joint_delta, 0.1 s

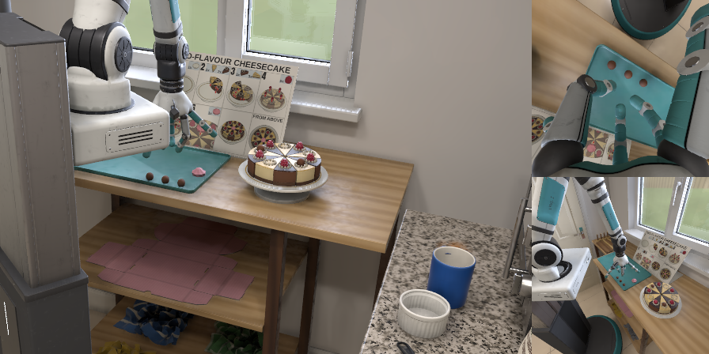R joints -36 26 135 -2 19 -61, 351 208 114, 1 -1 -100, -16 99 -1, 32, tips 0 -24 147, 112 -37 129, 14 19 147, -14 19 146, -113 -37 129. Torso joints 849. Base. Camera -438 -1146 727, 58 71 -41, 79 -61 6

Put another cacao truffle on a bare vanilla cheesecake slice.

R422537492512474547501t500500500i500500500m500500500r500500500l500499500 B500500500
